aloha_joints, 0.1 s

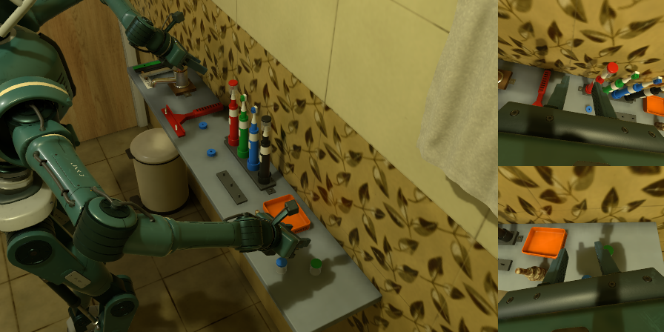R joints 86 85 -117 89 -47 12 -48, 507 -499 108, 74 19 -64, 24 -97 0, 47. L joints 98 27 -98 115 -133 82 92, 518 51 272, 73 -2 -68, -3 -100 0, 40. Torso joints 456. Camera 48 -1097 1003, 36 65 -67, 88 -48 0
[1.715, 0.469, -1.714, 2.011, -2.319, 1.437, 1.614, 0.36, 1.497, 1.475, -2.050, 1.545, -0.818, 0.203, -0.845, 0.42, 0.456]

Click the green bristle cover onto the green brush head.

[1.738, 0.677, -1.738, 2.156, -2.330, 1.280, 1.472, 0.36, 1.225, 1.442, -1.858, 1.407, -0.386, 0.196, -1.266, 0.42, 0.456]
